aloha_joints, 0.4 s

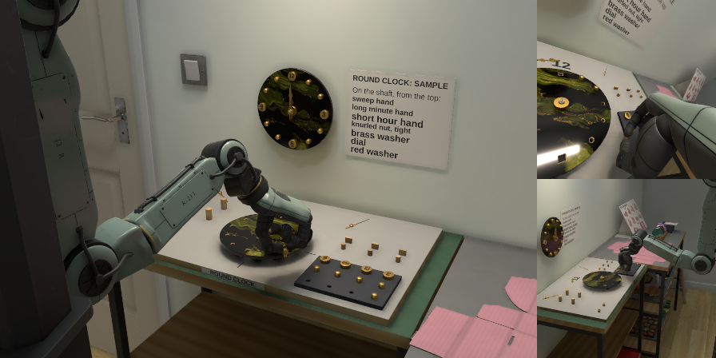R joints 25 -4 112 -22 -78 35, 469 -247 917, 0 -1 -100, 48 -88 1, 0, tips 22 41 129, 25 67 131, 8 54 78, -14 51 69. Torso joints 768. Base. Camera -572 -467 1517, 90 22 -38, 23 -97 -2
[0.437, -0.068, 1.961, -0.380, -1.359, 0.607, 0.00, 0.022, 0.041, 0.129, 0.025, 0.067, 0.131, 0.008, 0.054, 0.078, -0.014, 0.051, 0.069, 0.768, 0.000, 0.000, 0.000]

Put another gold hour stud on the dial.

[0.178, -0.043, 1.937, -0.489, -1.465, 0.830, 0.00, 0.023, 0.045, 0.127, 0.026, 0.063, 0.129, 0.008, 0.053, 0.078, -0.014, 0.051, 0.069, 0.768, 0.000, 0.000, 0.000]
